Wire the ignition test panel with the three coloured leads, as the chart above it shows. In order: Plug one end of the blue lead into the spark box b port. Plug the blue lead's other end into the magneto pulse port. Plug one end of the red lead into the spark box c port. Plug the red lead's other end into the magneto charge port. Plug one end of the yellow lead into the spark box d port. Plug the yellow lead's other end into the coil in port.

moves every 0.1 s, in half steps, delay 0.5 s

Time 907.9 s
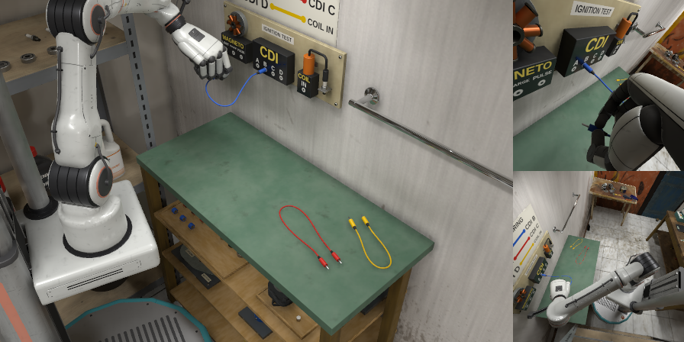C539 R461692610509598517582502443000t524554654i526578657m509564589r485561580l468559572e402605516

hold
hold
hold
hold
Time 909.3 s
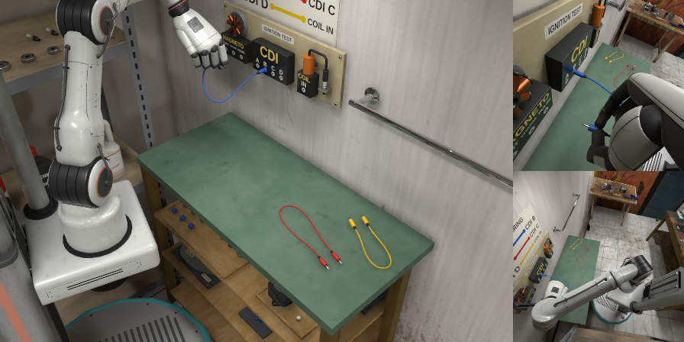C539 R466690621512595527564513425000t524554654i526578657m509564589r485561580l468559572e406611526

R497496497
hold
R500498497500500500500
hold
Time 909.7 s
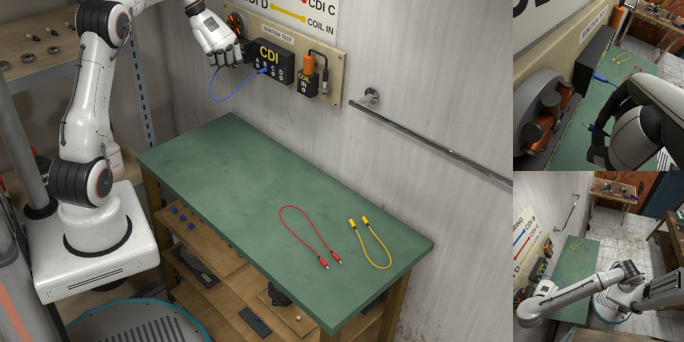C539 R474692627512595527564514425000t524554654i526578657m509564589r485561580l468559572e410616533

R502496499
R504496502
R508498506
R508498506
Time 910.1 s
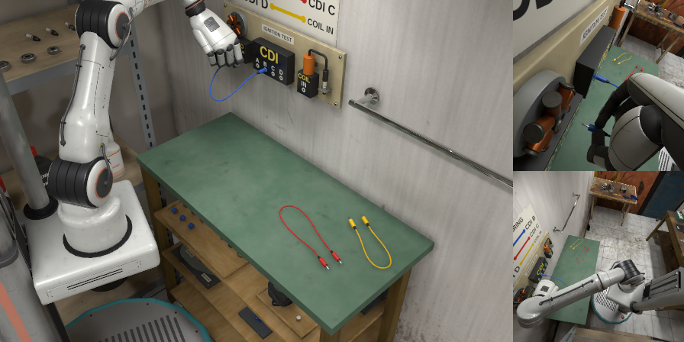C539 R474692627512595528565514425000t524554654i526578657m509564589r485561580l468559572e410616532

R507498505
R505496503
R507496505
R507498505t505525485
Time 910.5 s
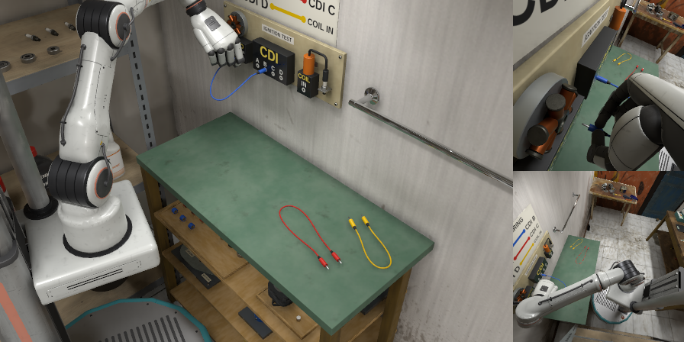C539 R475691628512595528564514425000t524554654i526578657m509564589r485561580l468559572e411617534

R507500502
hold
R501496502
hold
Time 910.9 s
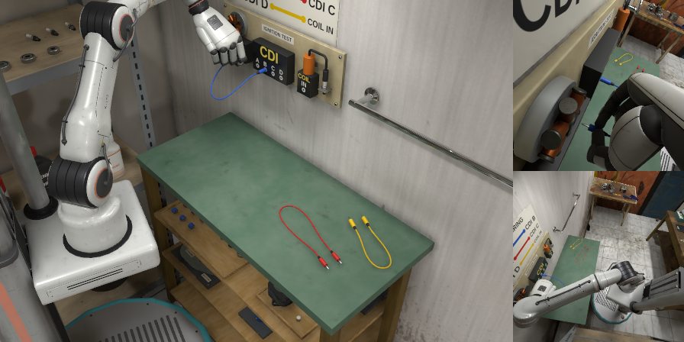C539 R476691630512595528564514425000t524554654i526578657m509564589r485561580l468559572e411618535

hold
R501496502
R504496505
R508496506
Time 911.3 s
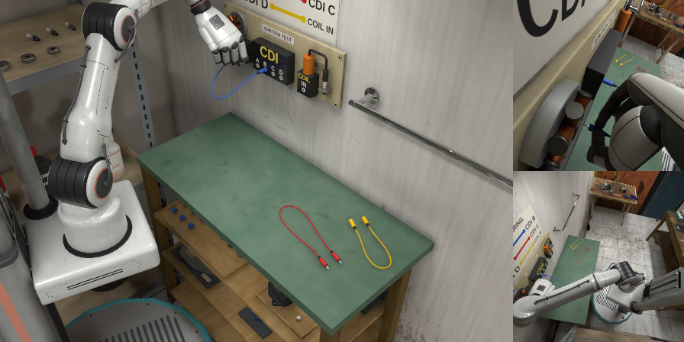C539 R477692630512595527564514425000t524554654i526578657m509564589r485561580l468559572e412619536

R508496506
R507496508
R508496509502498499500
R511498509
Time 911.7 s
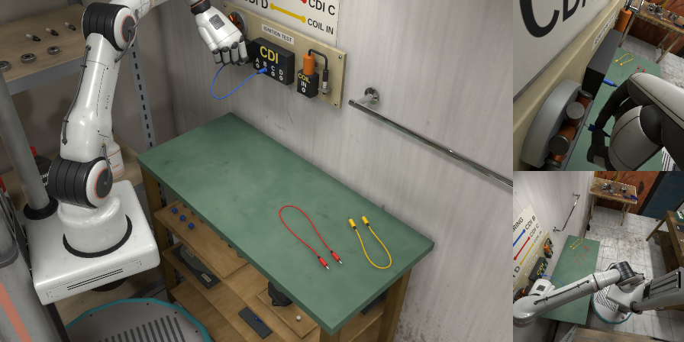C539 R478692630512595527564514424000t524554654i526578657m509564589r485561580l468559572e412619536

R512498511
hold
hold
hold
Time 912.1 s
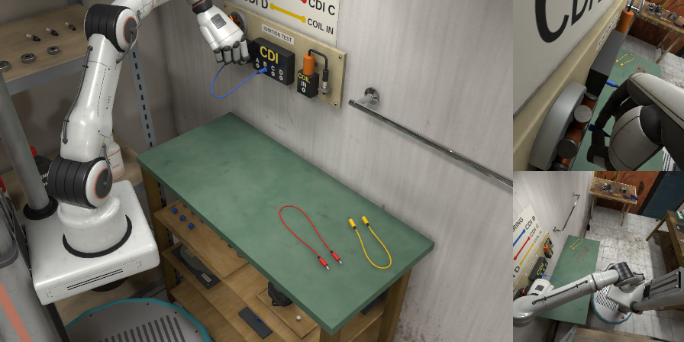C539 R479691631512595528564514424000t524554654i526578657m509564589r485561580l468559572e413621538

R501498502t502513493i502486492
R500498497500500500500t500499500i500499500
Ri500501500
R499500498t500498500i500502500
Rt500498500i500502500
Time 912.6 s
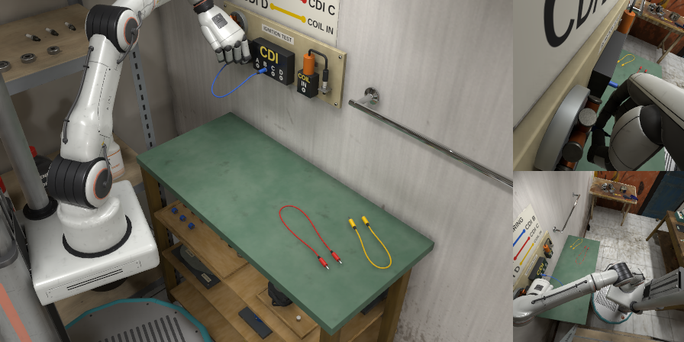C539 R479691632512595528564514425000t524554654i526578657m509564589r485561580l468559572e413621538

Rt500497500i500503500
Rt500494500i499507500m500499506r500497504l501498503
Rt501496500i499507499m500499508r501496505l501497505
Rt501498500i499504499m500499508r501498509l501498508
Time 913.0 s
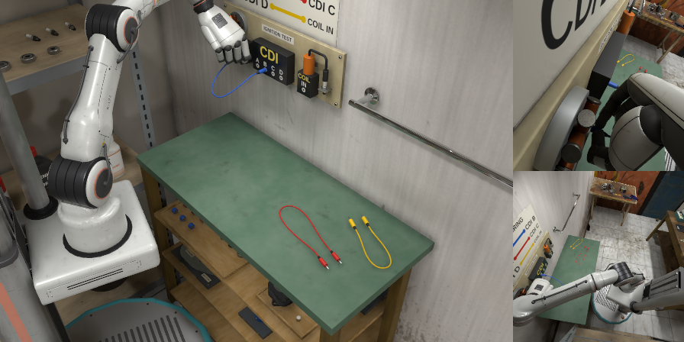C539 R480691632512595528564514424000t523553654i526579657m509564589r485561580l468559572e413621538

Ri500500499m500500509r500499506l501499504
R499496496i500499500m500499507l501500502
R498496494r500500503l500500502
Ri500499500m499500503r500500503
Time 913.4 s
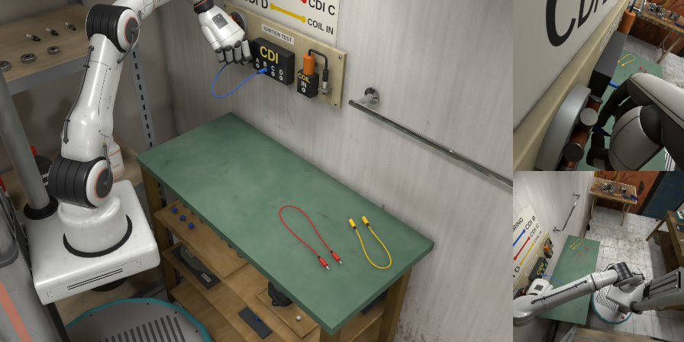C539 R480692632512595528564514425005t523548654i525585657m509563592r485559582l469558574e413621538

Ri500499500r500500503l500500502
Rr500500503l501500502
Rl501500502
R494488490l501500502
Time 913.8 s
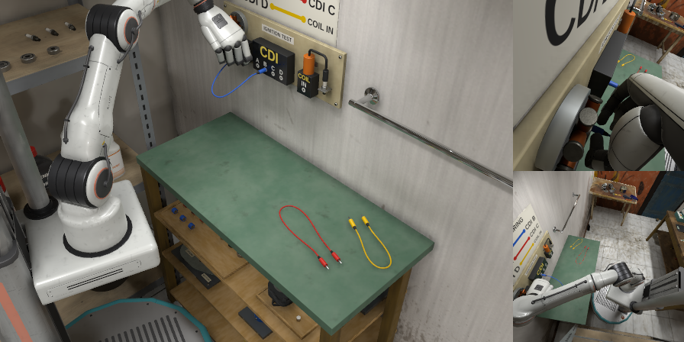C539 R479691632512595528564514425006t524547654i525587656m509562603r486557589l469556580e413620537

R486468478500502500500l501499501
R482456452502508499500
R488456423503520500500
R501472395502530499500t500495500i499504500
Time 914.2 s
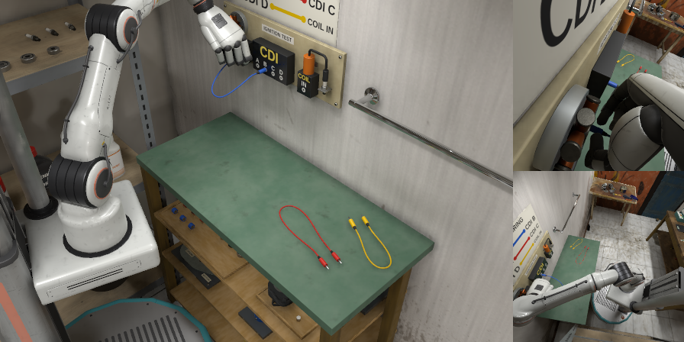C539 R479691632512595528564514425006t524547654i525587657m509562604r486557593l469556583e413620537

R518494381499534498500
R530516373497534500500m500500501
R540530369496536501500i500501500
R544540374494534500500
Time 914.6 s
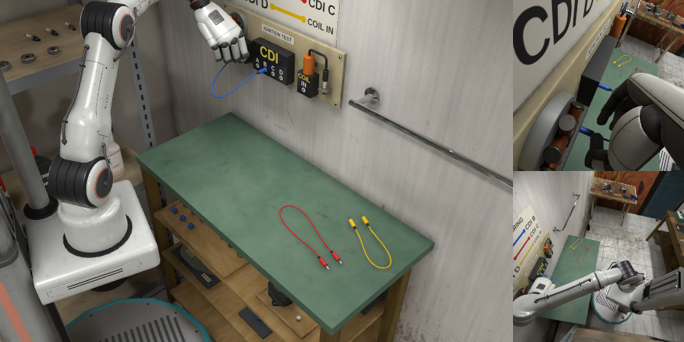C539 R477685625514595528561514422006t524547654i525587657m509562605r486557594l470555584e410614529

R548546378492534499500
R549548380492532499500
R549550383494530500500
R550552381494530500500
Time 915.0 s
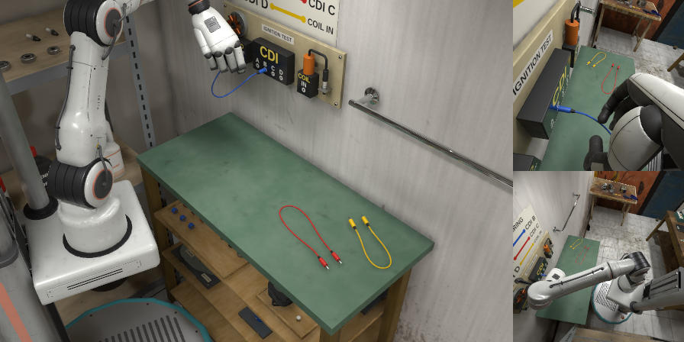C539 R481685600521594525541515410013t524542654i524591657m509562605r486557594l470555584e409606516

R550554381493532501500
R550554387493530498500
R548556388493528498500
R550558387494530500500
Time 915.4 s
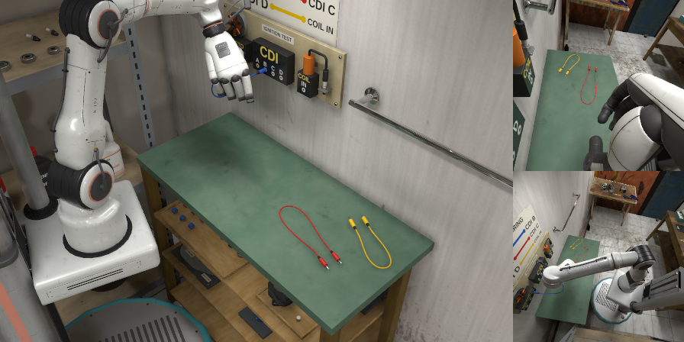C539 R491695574526595517519512402013t524542654i525591657m509562605r486557594l470555584e412604509

R551558389494530500500
R553560387494530500500
R553562390494528500500
R552564393494528500500
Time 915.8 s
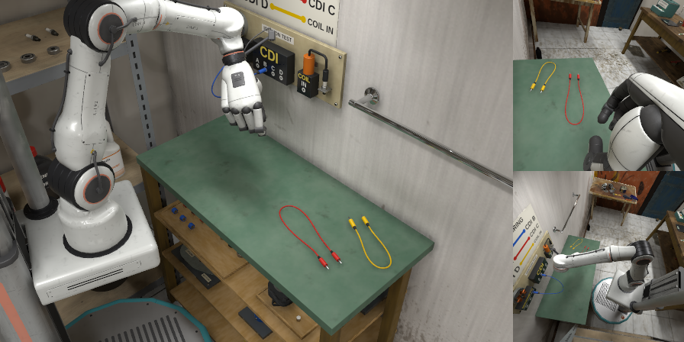C539 R502707549529595507497509400013t524542654i525591657m509562605r486557594l470555584e417604506

R554568392494528500500
R554572394494528500500
R553574400494528500500
R551574410496528501500
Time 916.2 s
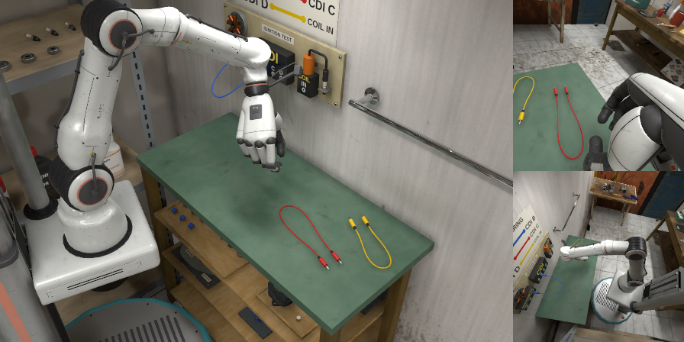C539 R513720525529596499476506403013t524542654i525591657m509562605r486557594l470555584e427608505

R545570424496524501500
R532560443496518501500
R521546460497510500500
R513528478499504498500
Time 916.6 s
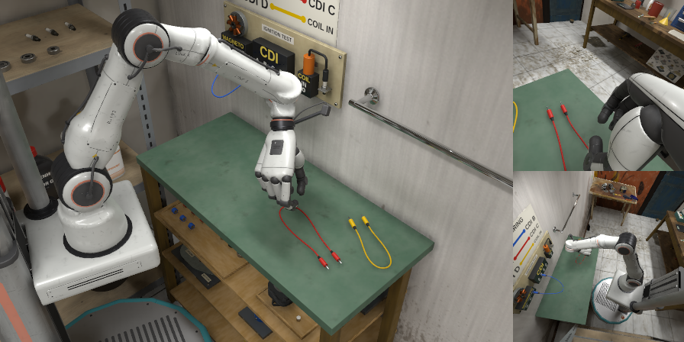C539 R524735502527596490456502410013t524542654i525591657m509562605r486557594l470555584e443616504

hold
hold
R498498501
hold
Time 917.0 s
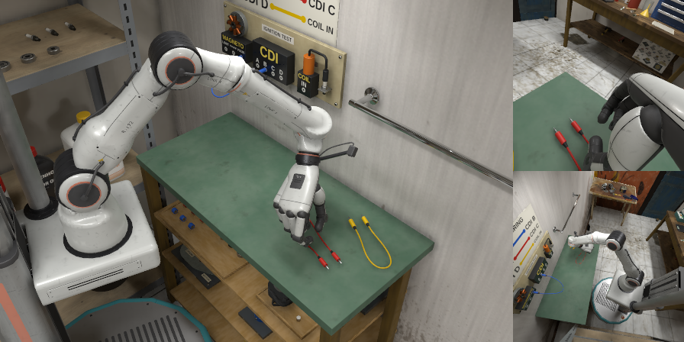C539 R533750487522596483442499419013t524542654i525591657m509562605r486557594l470555584e456627502

R499500498
hold
R498500501
hold
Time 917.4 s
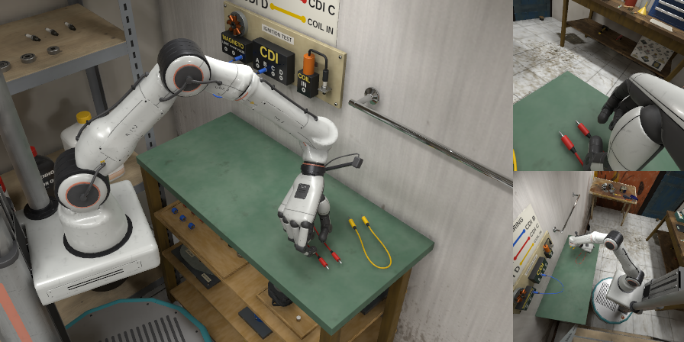C539 R534752485523596482441499419013t524542654i525591657m509562605r486557594l470555584e457628502

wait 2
R505508485
R513516473502498499500
R513520473
R510520478
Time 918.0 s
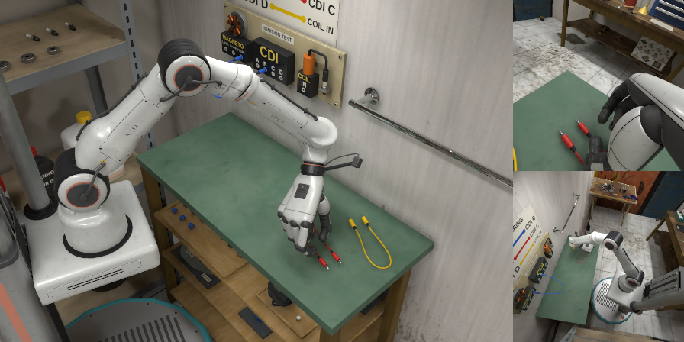C539 R534752485523596482441499419013t524542654i525591657m509562605r486557594l470555584e458628502

R505522488
R500522494
R497518500
R497512500
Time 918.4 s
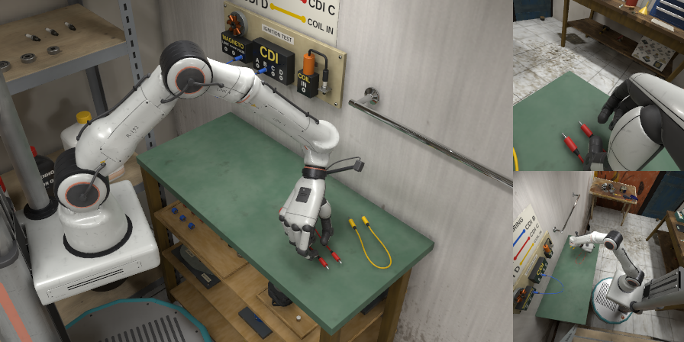C539 R536755482523596483442500419013t524542654i525591657m509562605r486557594l470555584e460630500

R498506501
hold
hold
hold
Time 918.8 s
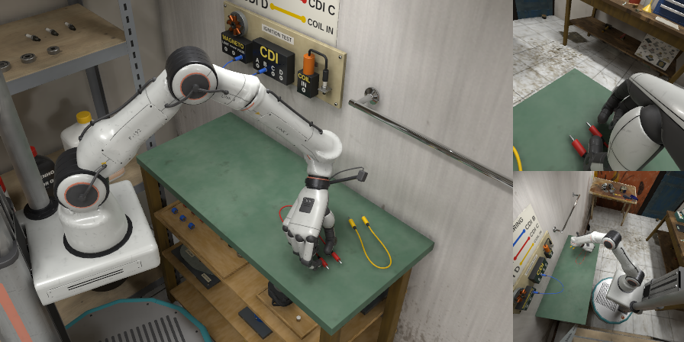C539 R537760479523596483442500419013t524542654i525591657m509562605r486557594l470555584e462632500

R499500498t500506500i500495500
hold
Ri500495500
Rt500502500i501494499
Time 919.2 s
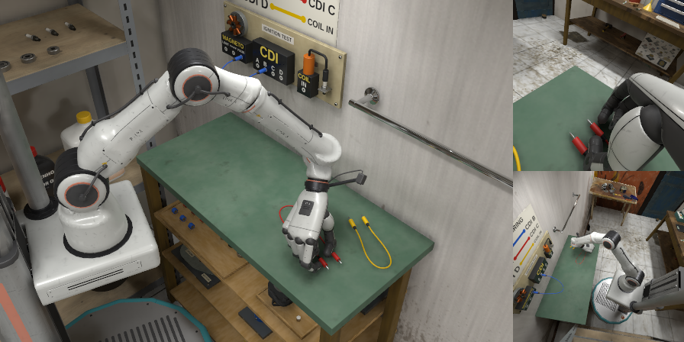C539 R537761480524596483442500419013t524542654i525591657m509562605r486557594l470555584e462633500

hold
Rt500502500i501494500
Rt500503500i500495500
Rt500503500i500495500
Rt500504500i500495500
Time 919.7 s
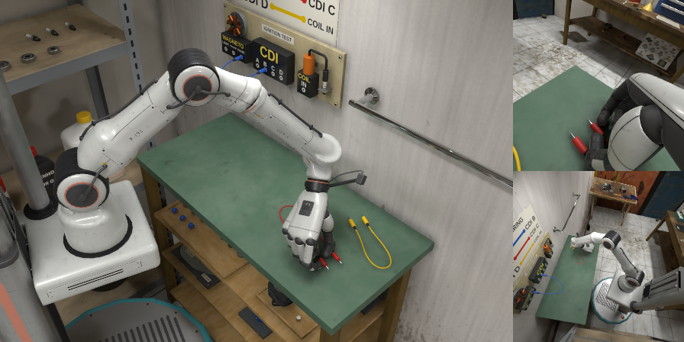C539 R537762480524596483442500419005t524548654i525586657m509561605r486557594l470555584e462633500

Rt500504500i501495500
R497500500t500501499i500498499
R497502500t501503498i501497497m500501497r500500497l500501498
Rt501504497i501496497m500500495r500500496l501500496
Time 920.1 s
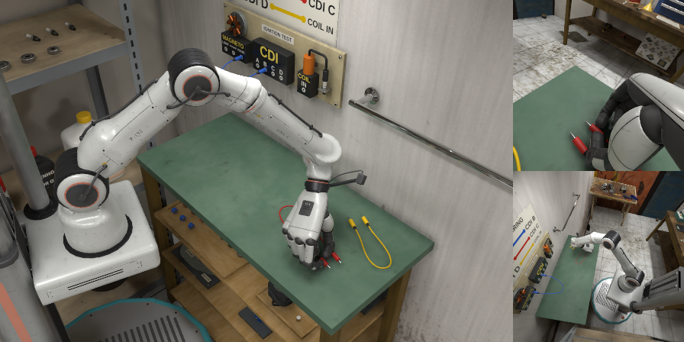C539 R537762480524596483442500419000t524550655i526580657m509561605r486557594l470555584e462633500

R499502498t501505498i501495498r500500496l501501496
Rm500500495r500500496l501501496
Rm500500496r500500496l501501496
Ri500496498m500500496r500501496l500501497
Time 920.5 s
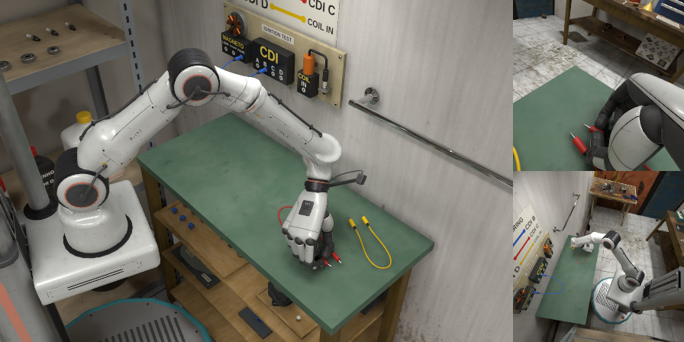C539 R537762480524596483442500419000t524551655i526578657m509562604r486557593l470555584e462633500

Rm500500496r500501496l500501497
R499502498m500500496r499501496l500501497
Rm500500496r499501496l500501497
Rm500501496r499501497l500501497
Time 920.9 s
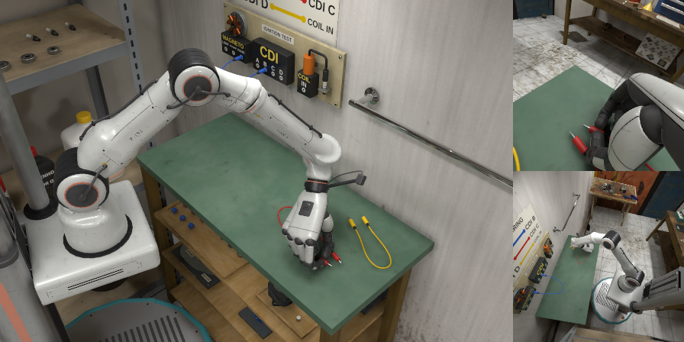C539 R537762480524596483442500419000t524551655i527577657m509562598r486557588l470557578e462633500

hold
Rm500502498r500502498l500501499
R499490498t502511495i502490495m500501501r500502500l500500501
R499474498t503520490i504483490m500500502r500501501l501499502
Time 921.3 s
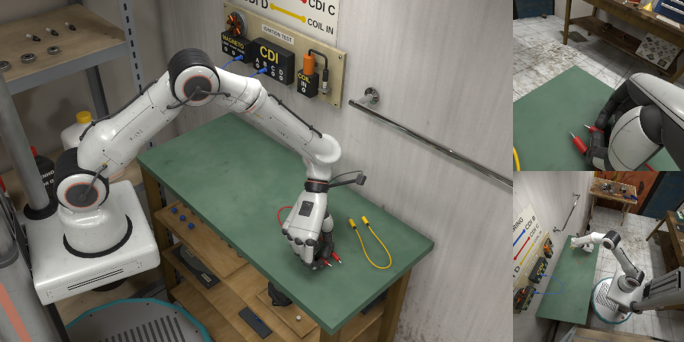C539 R537762480524596483442500419000t524551655i526577656m509562593r486558583l470558574e462633500

R500456500500496500500t504527484i505476484m500500501l501499501
R501448502504488502500m500500499r500501499l501500500
R504432505507478505500t505528484i506475483l500501499
R508412509510468505500m500500498r500501498l500501499
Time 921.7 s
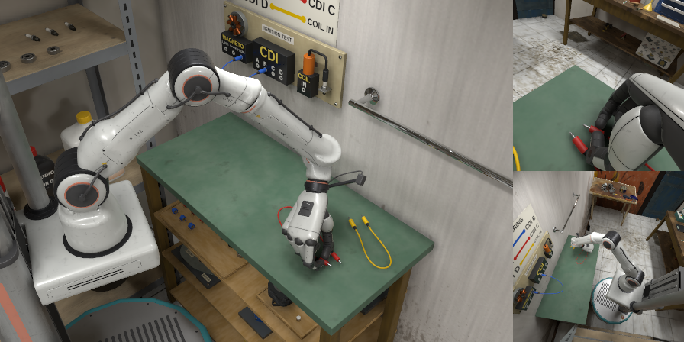C539 R537761480524596483442500418000t524551655i526577657m509564590r486560580l469559573e462633500

R515392517514458504500
R518378521514450504500
R522376526514448504500
R525374531515446502500
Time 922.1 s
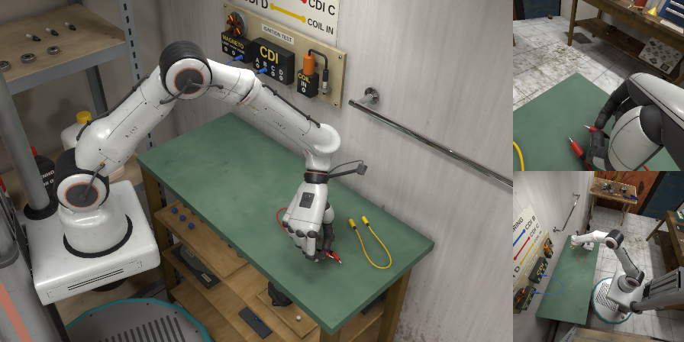C539 R538750480523597488450501414000t524552655i526577657m509563590r486561581l469559573e456625498

R525376531514446501500
R523374533513446499500
R522374534511446498500
R522374534511444498500
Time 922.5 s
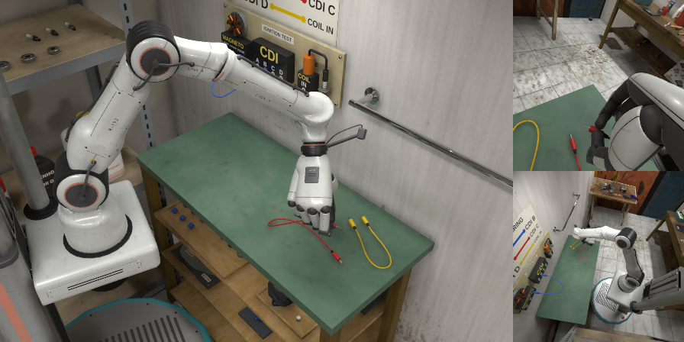C539 R542725486521597506483510402000t524552655i526577657m509563589r486561580l469559573e440612493

R519372531512444495500
R514374528510444494500
R505374524510454494500
R496372520509470495500
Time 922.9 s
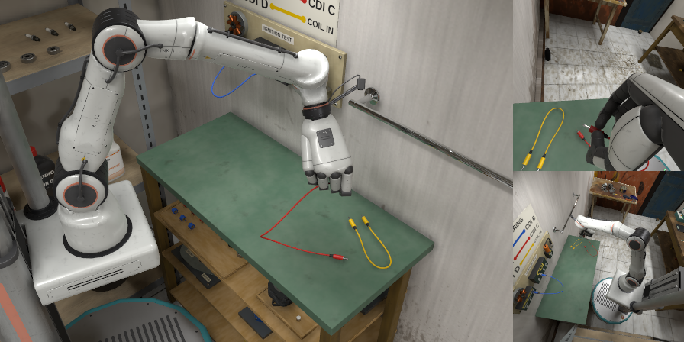C539 R547699494515596523523519405000t524552655i526577657m509563589r486561580l469559573e427605489

R478376527505484496500
R456390541502494499500
R432416562
R414454578
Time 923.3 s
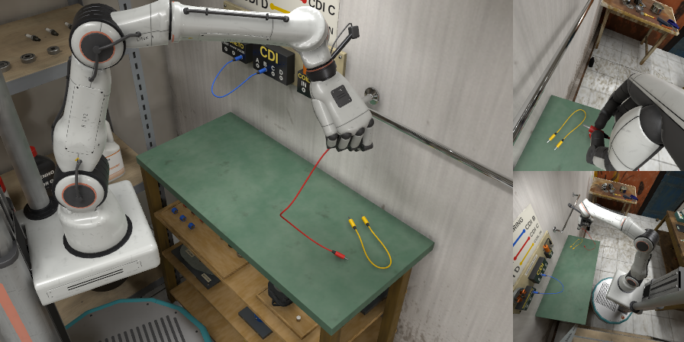C539 R550672501506594534558524422000t524552655i526577657m509563589r486561580l469559573e420602486

R404484587
R401496590
R399502588
R399504588
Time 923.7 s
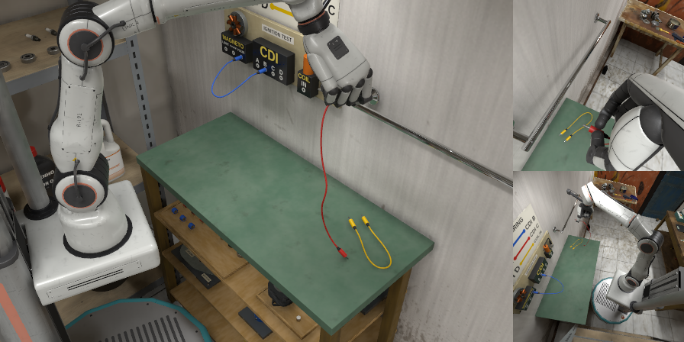C539 R542648510505593536564524427000t524552655i526577657m509563589r486561580l469559573e413600486

R402502589
R401502590
R401504590
R401504590
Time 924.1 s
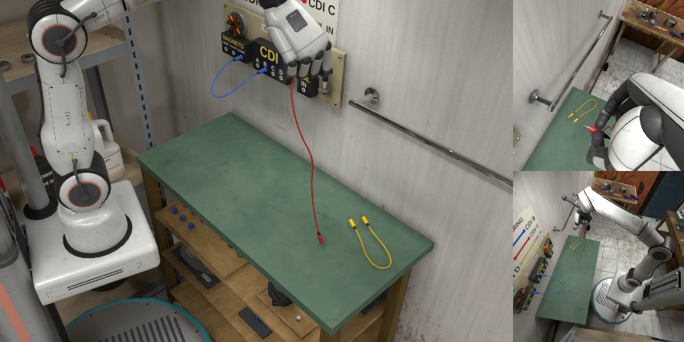C539 R521645530506593536564524427000t524552655i526577657m509563589r486561580l469559573e400598484

R402504591
R403508590
R421532588
R446566587
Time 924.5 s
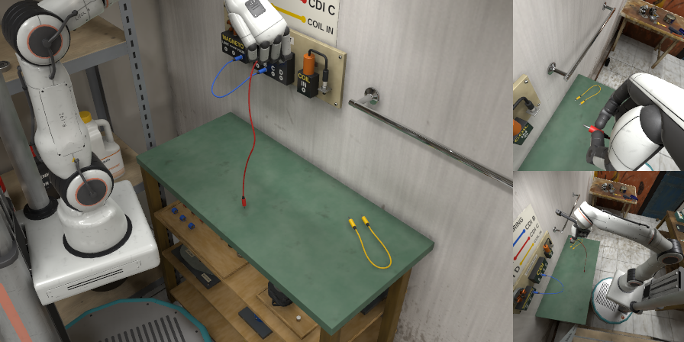C539 R500645549507593536564523427000t524552655i526577657m509563589r486561580l469559573e394598481

R481598572
R508616554500500503500
R520618535
R523606523
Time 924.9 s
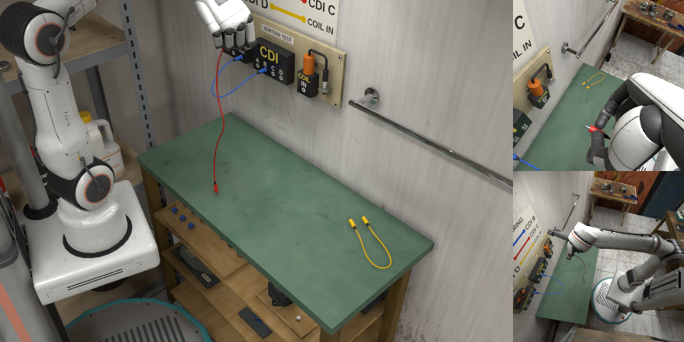C539 R480647569507593535564523427000t524552655i526577657m509563589r486561580l469559573e395598482

R519584513503500500500
R514564509
R508540503
R504518499
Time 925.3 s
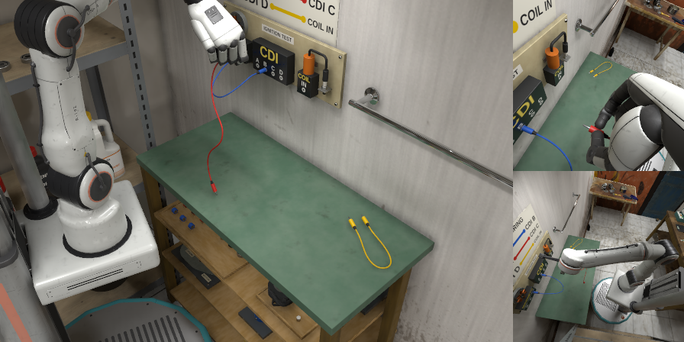C539 R480670582505594534564523427000t524552655i526577657m509563589r486561580l469559573e400599491

hold
hold
Rt505528483i505475484m500501500l500500499
hold
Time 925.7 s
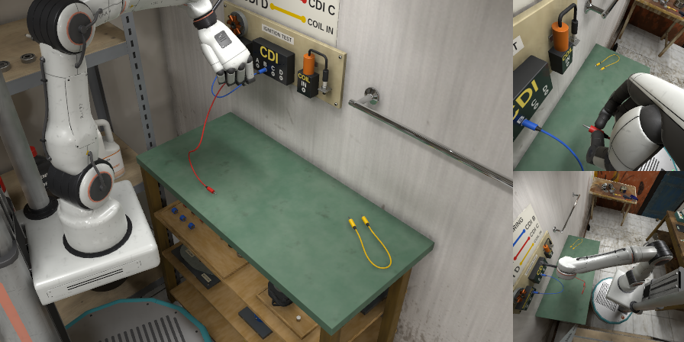C539 R483684585505593535564524427000t524552655i526577657m509563589r486561580l469559573e402599495

hold
hold
R520510514502498499500
R540520531
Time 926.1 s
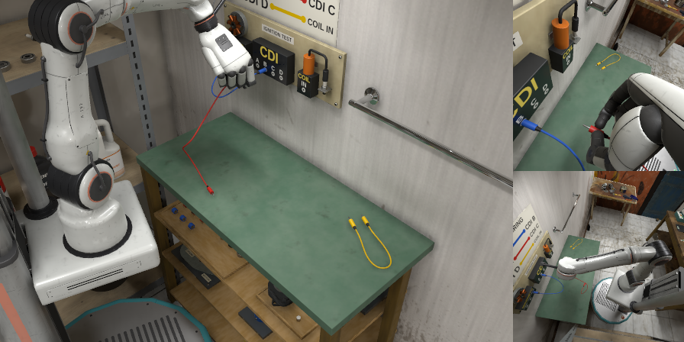C539 R483685585505593535564524427000t524552655i526577657m509564589r486561580l469559573e402599495

R553524539502498499500
R553518542503496497500
R546512534
R537506526
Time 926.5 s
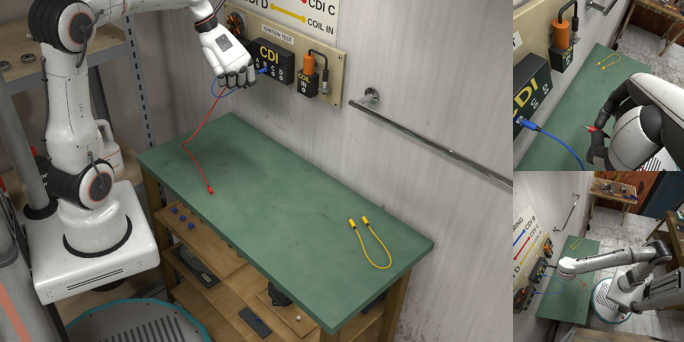C539 R484685586506593536564524427000t524552655i527577658m509564589r486561580l468559572e403600496

R528502520
R520500517
R516498512
R514496509
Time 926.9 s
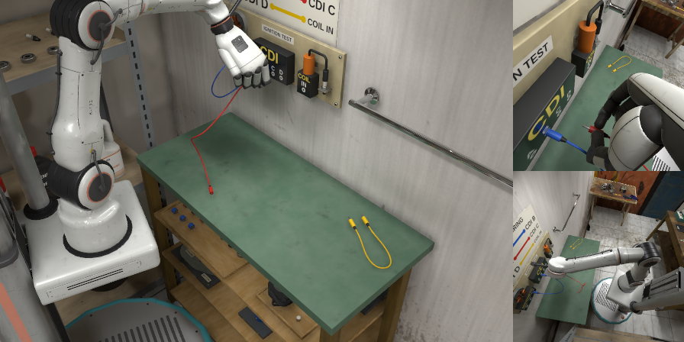C539 R495690595505593536566524429000t524552655i527577658m509564589r486561580l468559572e410603506

R510498505
R508498506
R507498505502500499500
R508498503
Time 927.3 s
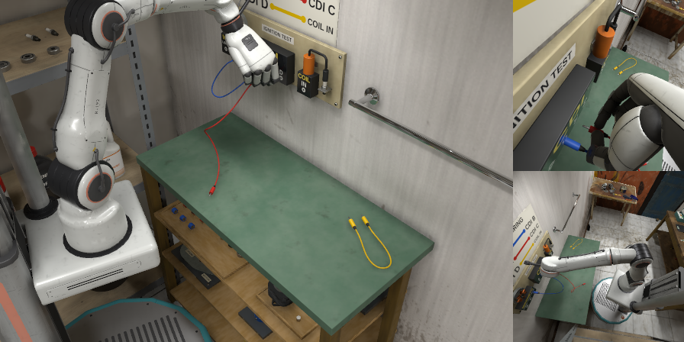C539 R500691599505593537566524429000t524552655i527577658m509564589r486561580l468559572e414606511

hold
hold
hold
R500496497
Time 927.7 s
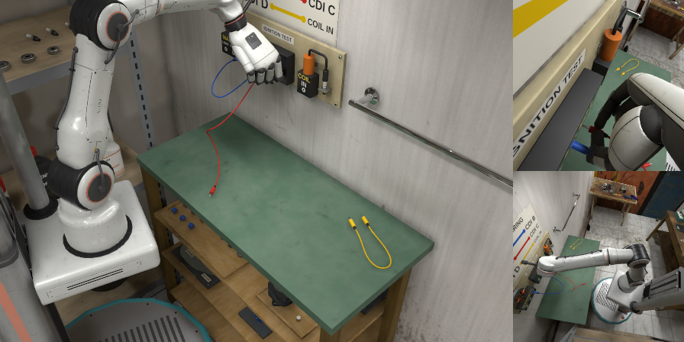C539 R502691601505593537566524429000t524552655i527578658m509564589r486561580l468559572e416607513

R493496492
R488498486
R487500485
R491496489
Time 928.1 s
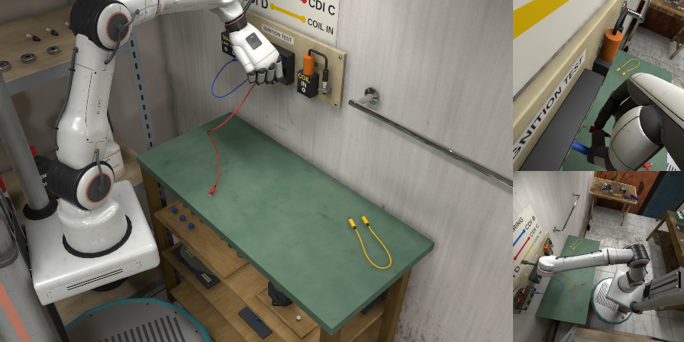C539 R502691601506593537566524429000t523553655i527578658m509564589r486561580l468559572e416607513

hold
hold
hold
hold
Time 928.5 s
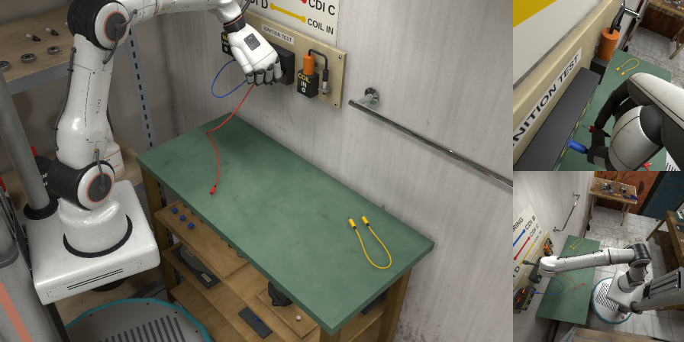C539 R501691599506593537566524429000t524553655i527578658m509564589r486561580l468559572e414605511

hold
R499498496t507527483i505475482
hold
R499496496
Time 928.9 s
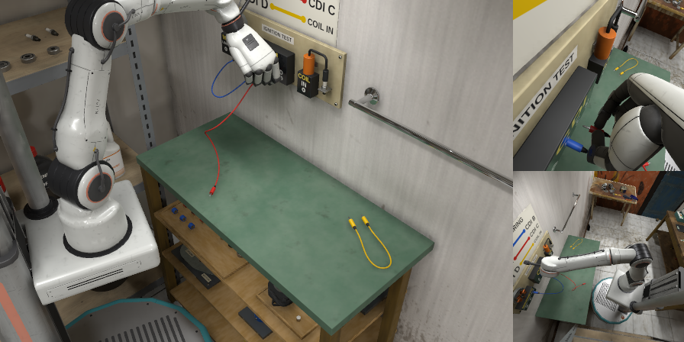C539 R500691599506593537566524429000t524553655i527578658m509564589r486561580l468559572e414605511

hold
hold
hold
hold
R502500499498500501500
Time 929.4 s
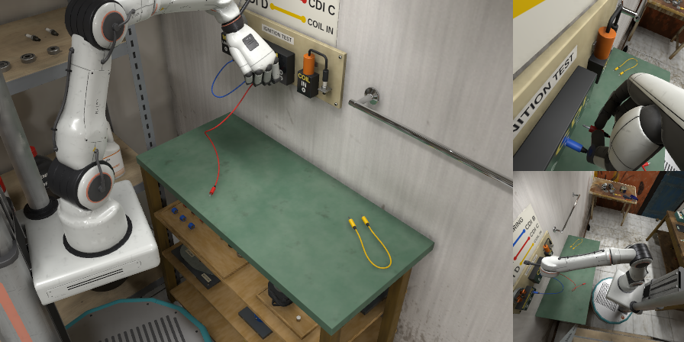C539 R500691599506593537566524429000t524553655i526577658m509564589r486561580l468559572e414605511

R504500502497500503500
R505500503497500503500
R505498503
R505498503498502501500
